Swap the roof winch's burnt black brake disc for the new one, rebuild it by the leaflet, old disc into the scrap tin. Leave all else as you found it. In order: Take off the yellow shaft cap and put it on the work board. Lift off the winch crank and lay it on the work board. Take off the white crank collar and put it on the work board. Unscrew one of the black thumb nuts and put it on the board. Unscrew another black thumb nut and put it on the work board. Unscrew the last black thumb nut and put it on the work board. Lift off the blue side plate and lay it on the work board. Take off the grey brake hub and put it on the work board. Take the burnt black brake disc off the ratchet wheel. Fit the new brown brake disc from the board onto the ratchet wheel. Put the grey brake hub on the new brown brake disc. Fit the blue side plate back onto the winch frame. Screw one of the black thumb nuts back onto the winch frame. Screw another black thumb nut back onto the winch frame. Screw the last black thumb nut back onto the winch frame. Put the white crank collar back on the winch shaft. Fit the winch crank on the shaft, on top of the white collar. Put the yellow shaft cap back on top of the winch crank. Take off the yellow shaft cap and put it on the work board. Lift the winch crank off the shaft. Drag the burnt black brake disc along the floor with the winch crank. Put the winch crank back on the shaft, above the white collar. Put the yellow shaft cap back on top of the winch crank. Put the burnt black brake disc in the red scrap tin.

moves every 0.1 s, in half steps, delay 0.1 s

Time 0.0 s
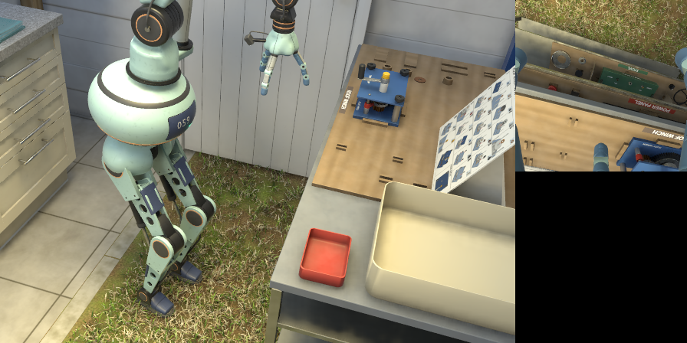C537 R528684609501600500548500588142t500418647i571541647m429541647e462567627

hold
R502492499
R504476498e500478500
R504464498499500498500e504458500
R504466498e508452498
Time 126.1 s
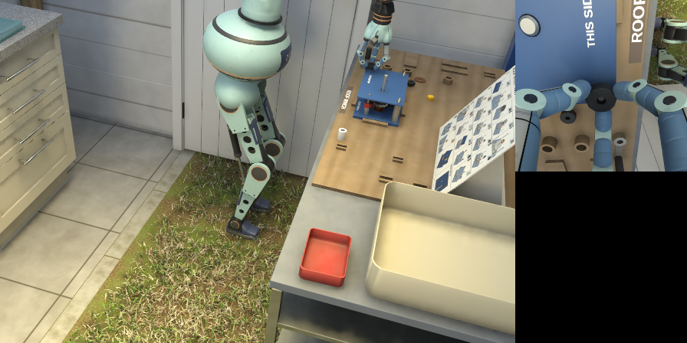C537 R612702683500600500437500577025t500480646i517512646m484512646e566574718

R500500500500586500500t500494500i506501500m493501500
R500500500499600502500
R500500500499602502500m497500500
R500500500500604500500
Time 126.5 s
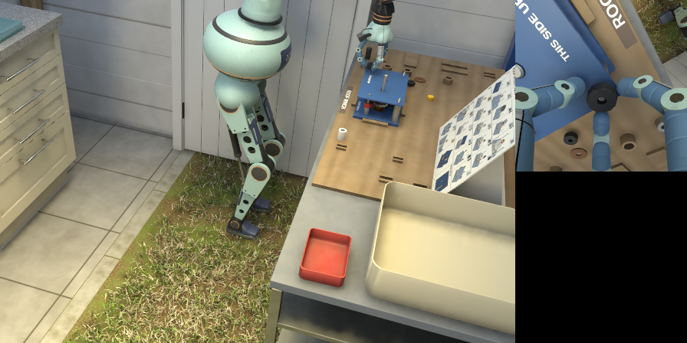C537 R612702683500600500495500600037t500473646i522513646m477513646e566574718

R500500500500604500500
R500500500499604502500
R500500500499604502500
R500500500500602500500
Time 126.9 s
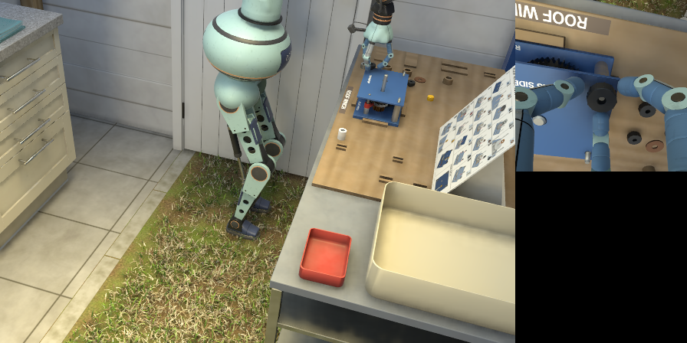C537 R612702683500600500566500575037t500473646i523513646m477513646e566574718

R500500500500604500500
R500500500500604500500
R500500500500604500500
R500500500499604502500
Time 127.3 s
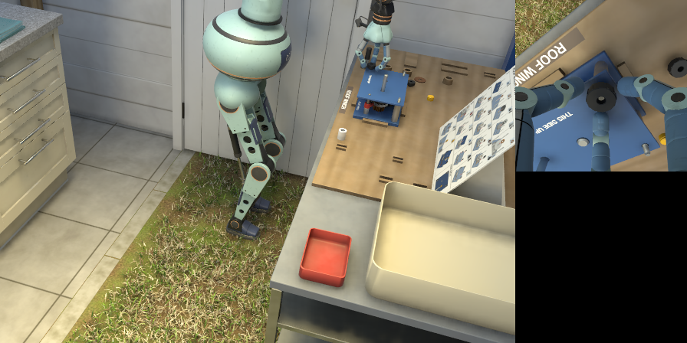C537 R612702683500600500600500507037t500473646i523513646m477513646e566574718

R500500500499604502500
R500500500500604500500
R500500500500604500500
R500500500500604500500
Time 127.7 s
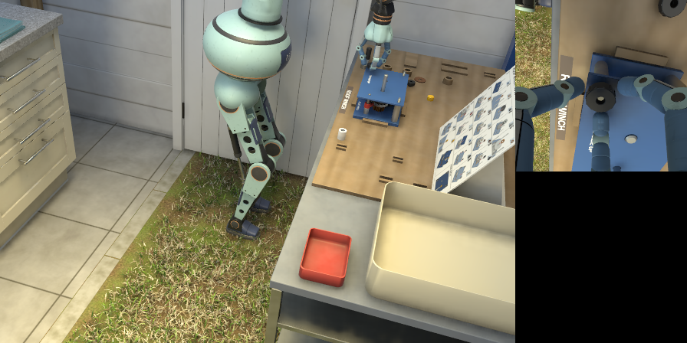C537 R612702683500600500582500443037t500473646i523513646m477513646e566574718

R500500500497602500500
R500500500497604500500
R500500500500604500500
R500500500500602500500
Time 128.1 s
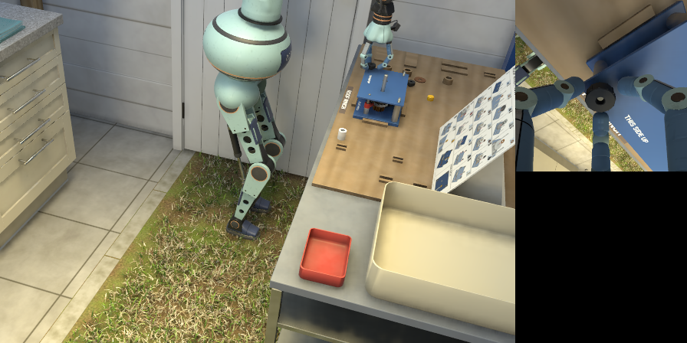C537 R612702683500600500508500400037t500473646i523513646m477513646e566574718

R500500500500602500500
R500500500500604500500
R500500500499604502500
R500500500499604502500
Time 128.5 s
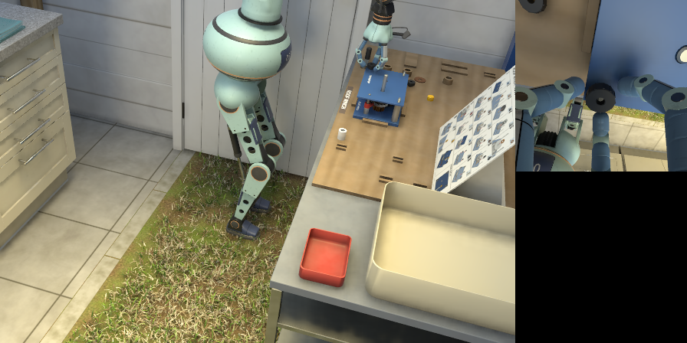C537 R612702683500600500444500417037t500473646i523513646m477513646e566574718

R500500500498604499500
R500500500498602499500
R500500500500604500500
R500500500499604502500
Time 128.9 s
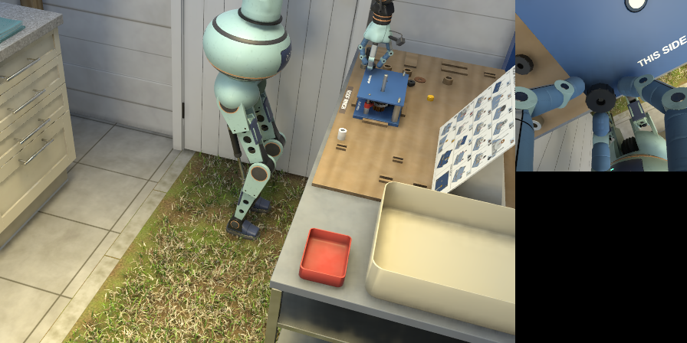C537 R612702683500600500400500491037t500473646i523513646m477513646e566574718

R500500500499596502500
R500500500500558500500
R500500500500522500500
hold
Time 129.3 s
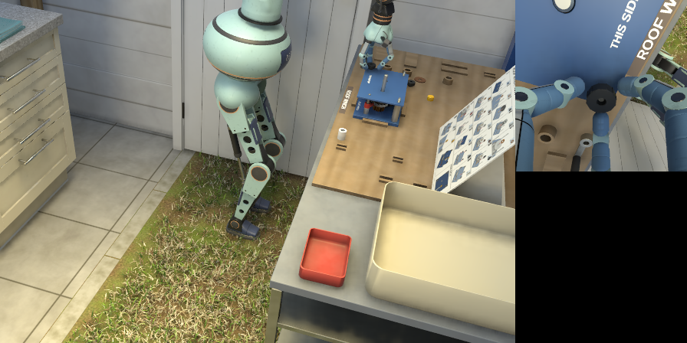C537 R612702683500600500411500545037t500473646i523513646m477513646e566574718

hold
R500500500500498500500t500504500i496498500m504498500
hold
R500500500500496500500t500504500
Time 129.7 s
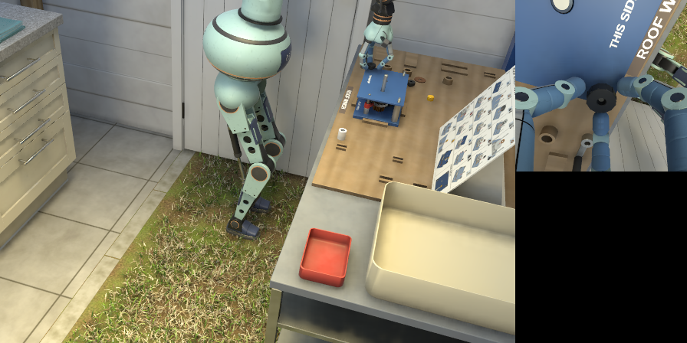C537 R612702683500600500411500545034t500475646i522513646m478512646e566574718

R500500500500494500500t500504500i496498500m504498500
R500500500500486500500t500504500i496498500
R500500500500472500500t500504500i496498500m504498500
R500500500500438500500t500499500i496497500m500501500
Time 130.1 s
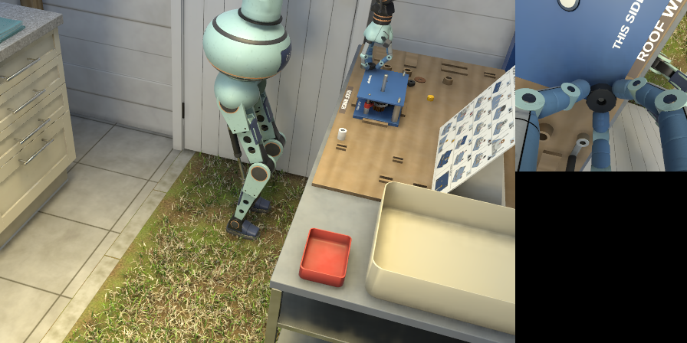C537 R612702683500600500407500537026t500479647i517511646m481510647e566574718

R500500500501408498500t500502499i497498498m504499498
R500500500501394498500t500506497i493494496m510496496
R500500500500392500500t500511496i488492493m514493494
R500500500500390500500i488491493m514493493
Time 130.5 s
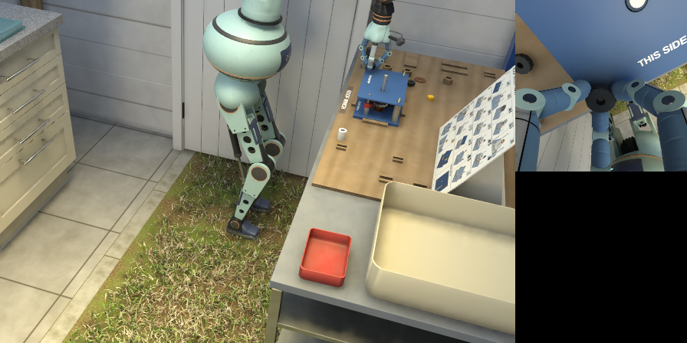C537 R612702683500600500405500470023t500480646i516511646m482509646e566574718

R500498500500390500500t500510496
R500498500503390500500
R500498500503390500500
R500498500500392500500
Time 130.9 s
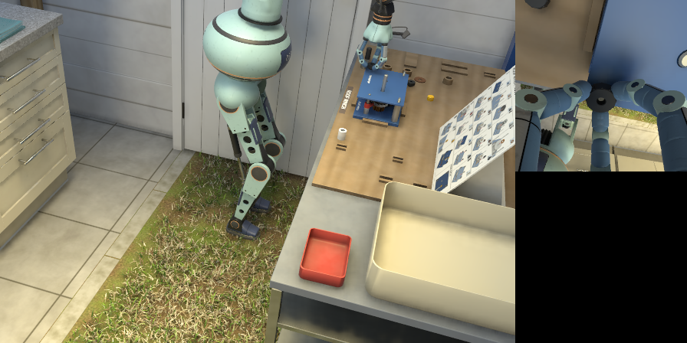C537 R612702684500600500448500414022t500481646i516511646m482509646e566574718

R500498500500390500500
R500498500501390498500
R500498500501388498500
R500498500500388500500
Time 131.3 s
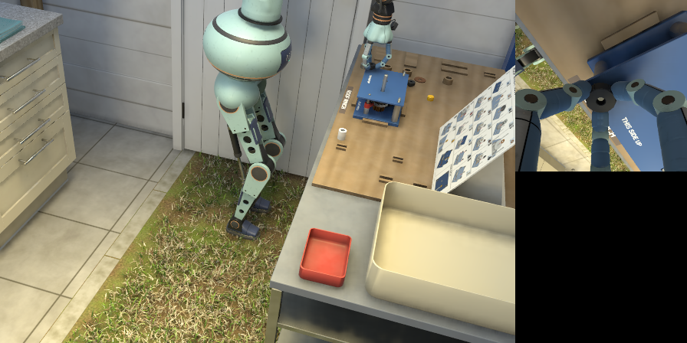C537 R612702684500600500527500404022t500481646i516510646m482509646e566574718

R500498500500390500500
R500498500500392500500
R500498500502390501500
R500498500502390501500
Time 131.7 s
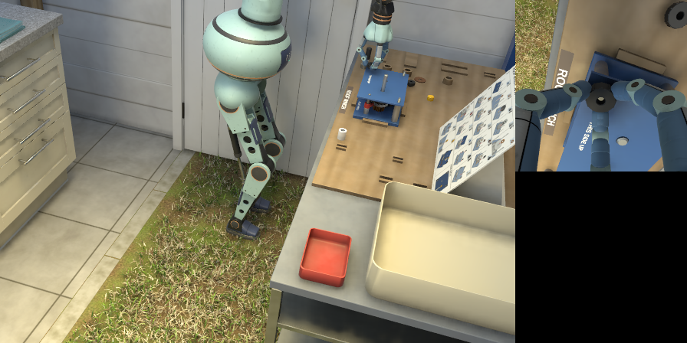C537 R612702684500600500594500465022t500481646i516510646m483509646e566574718

R498498499501390498500
R498498499501390498500
R500498500500392500500
R500498500500390500500
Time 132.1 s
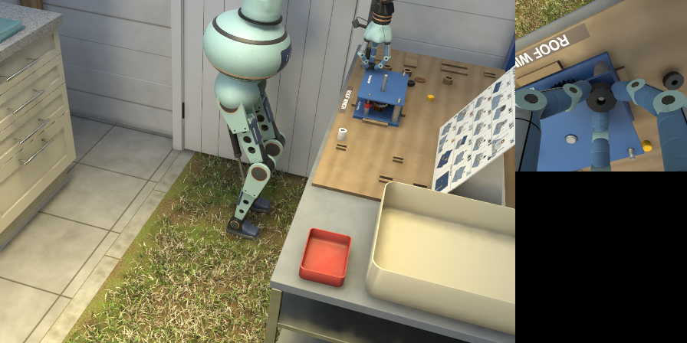C537 R612702683500600500589500545022t500481646i516511646m483509646e566574718

R500498500500390500500
R498498499500390500500
R498498499501390498500
R500498500503390500500
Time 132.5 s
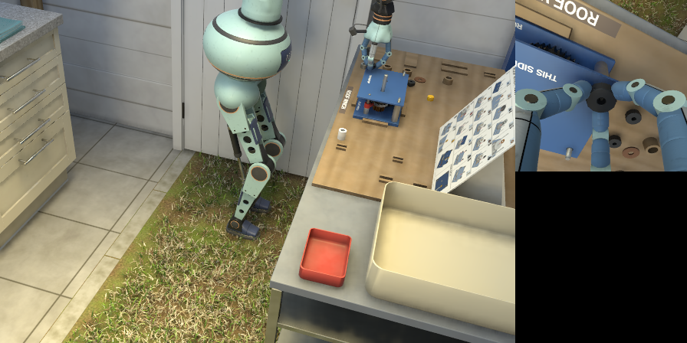C537 R612702684500600500528500596022t500481646i516511646m483509646e566574718

R500498500500390500500
R500498500500392500500
R498498499500398500500
R498498499500436500500
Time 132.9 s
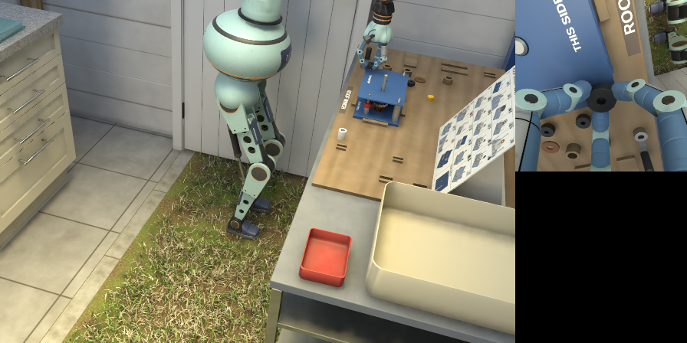C537 R612702684500600500449500586022t500481646i516511646m483509646e566574718

Rm514494494
R500498500500496500500
hold
Rt500508496i491493495m512496495
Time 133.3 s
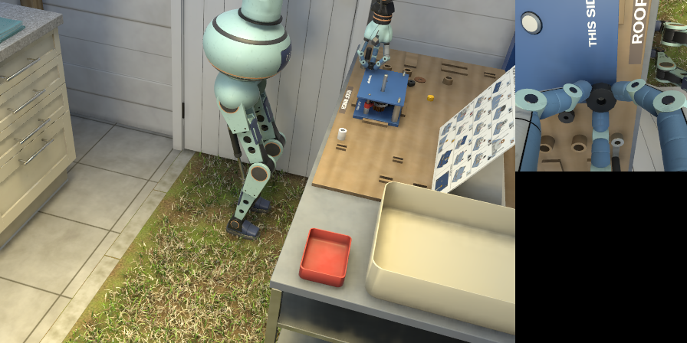C537 R612702684500600500433500574022t500481646i516511646m483509646e566574718

Rt500506497i493494496m510497496
hold
R498498499
Rm509496496
hold
Rt500508496i490493495m512495494
Rt500510496i489492495m513494494
Ri488492494m514493493
Rt500505498i494496497m507497497
R498498499500502500500t500499500i501500500m500500501
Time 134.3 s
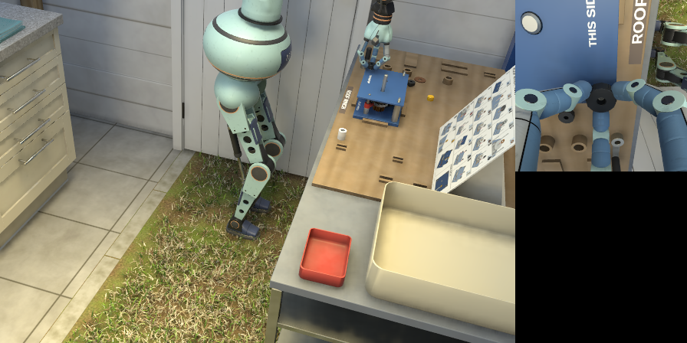C537 R612702684500600500433500574023t500481646i516511646m483510646e566574718

R498498499500506500500t500498500i502501500m498501500
R500498500500510500500t500496500i504502500m497502500
R500500500500532500500t500496499i504502499m497502499
R500500500500570500500t500497500i503502500
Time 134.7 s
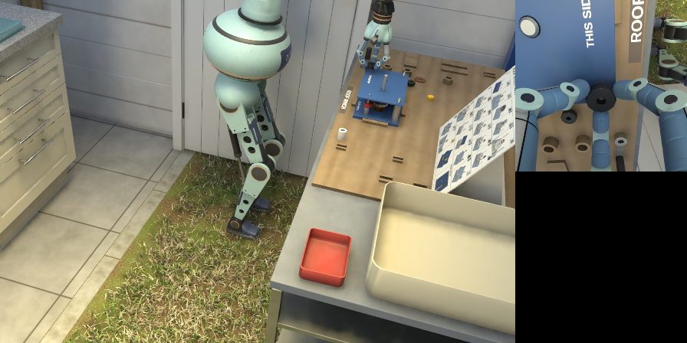C537 R612701683500600500438500579029t500478646i518512646m480511647e566574718

R500500500500596500500t500497500i503501500m498501500
R500500500500604500500t500498501
R500500500499604502500i502500500m499501500
R500500500499604502500
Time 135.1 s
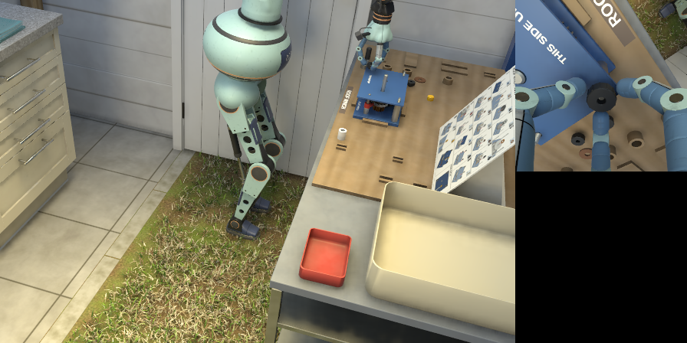C537 R612701683500600500494500600035t500475646i521513646m478512646e566574718

R500500500500604500500
R500500500500604500500
R500500500499602502500
R500500500499604502500
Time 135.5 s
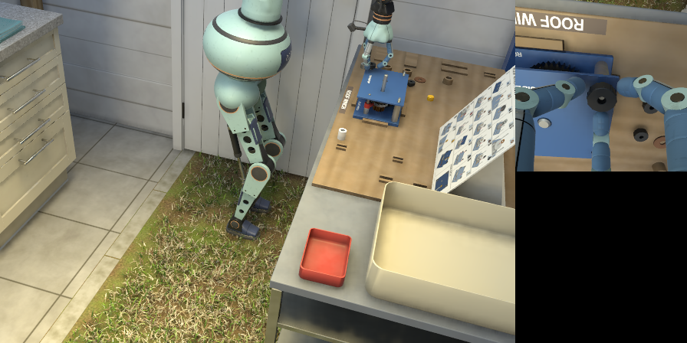C537 R612701683500600500573500569036t500474647i522513646m477513646e566574718

R500500500500604500500
R500500500500602500500t500499500
R500500500500604500500
R500500500500604500500
